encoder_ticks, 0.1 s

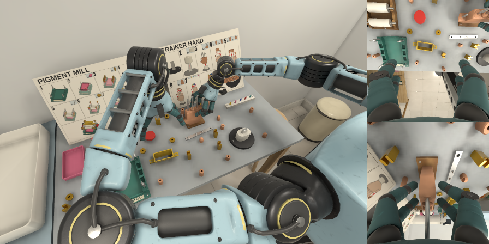R joints 81 2 -87 61 -83 62 55, 527 140 85, 1 50 -87, -100 2 0, 37, tips 19 -26 131, 19 27 131, -19 26 131, -19 -28 131. L joints 130 76 -111 114 -75 102 -53, 400 340 236, 0 0 -100, 0 -100 0, 112, tips 19 66 131, 19 -66 131, -19 -66 131, -19 66 131. Torso joints 667. Base. Camera 60 401 676, 57 -23 -79, -41 -91 -3
2968,2070,1058,2740,1106,2757,2679,37,19,-26,131,19,27,131,-19,26,131,-19,-28,131,3524,2916,783,3342,1199,3213,1450,112,19,66,131,19,-66,131,-19,-66,131,-19,66,131,667,0,0,2048

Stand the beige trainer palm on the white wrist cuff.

2968,2070,1058,2740,1106,2757,2679,29,19,-22,131,19,22,131,-19,21,131,-19,-24,131,3524,2916,783,3343,1199,3213,1450,112,19,66,131,19,-66,131,-19,-66,131,-19,66,131,667,0,0,2048
